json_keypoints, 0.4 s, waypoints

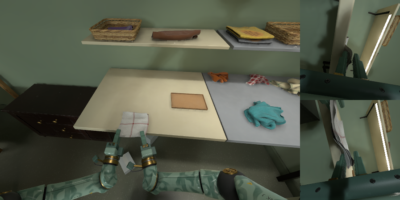R 428 78 839, 93 35 9, -9 -2 100, 19. L 428 205 835, 100 1 8, -8 1 100, 15. Base. Head 6 46. Camera 135 8 1407, 69 7 -72, 10 -99 0
{"right": {"points": [316.3, 36.6, 828.1, 430.0, 78.7, 819.5, 426.6, 78.1, 858.1]}, "left": {"points": [308.8, 203.9, 825.3, 426.9, 204.9, 852.8, 429.9, 204.6, 817.9]}, "base": [0.0, 0.0, 0.000], "head": [0.101, 0.800]}

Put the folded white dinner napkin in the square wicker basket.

{"right": {"points": [315.4, 36.8, 831.2, 428.2, 78.9, 817.7, 427.5, 78.4, 850.5]}, "left": {"points": [308.0, 204.0, 829.1, 427.5, 205.0, 847.8, 428.3, 204.9, 816.8]}, "base": [-0.1, 0.0, 0.000]}
